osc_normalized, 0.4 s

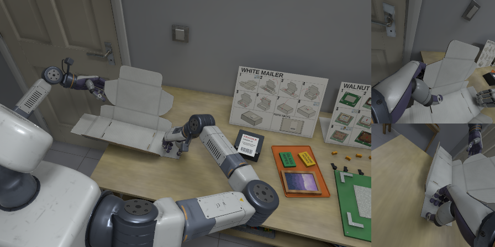R 513 -179 17, 1 0 -100, 19 98 0, 29, tips 15 26 124, 21 70 125, 4 69 126, -12 70 121, -27 72 109. L 651 149 130, -19 -82 -54, -98 10 19, 59, tips 15 -10 124, 21 -86 126, 4 -83 125, -13 -84 122, -28 -87 109. Base. Camera -141 -375 894, 67 15 -72, 24 -97 2

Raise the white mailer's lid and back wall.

[0.000, 0.000, 0.000, 0.000, 0.000, 0.000, 0.10, 0.005, -0.007, 0.001, 0.000, 0.000, 0.000, 0.000, 0.000, 0.000, 0.000, 0.000, 0.000, 0.000, 0.000, 0.000, -0.220, 0.059, 0.055, 0.138, -0.154, -0.379, -0.25, 0.000, 0.000, 0.000, 0.000, 0.000, 0.000, 0.000, 0.000, 0.000, 0.000, 0.000, 0.000, 0.000, 0.000, 0.000, 0.000, 0.000, 0.000]
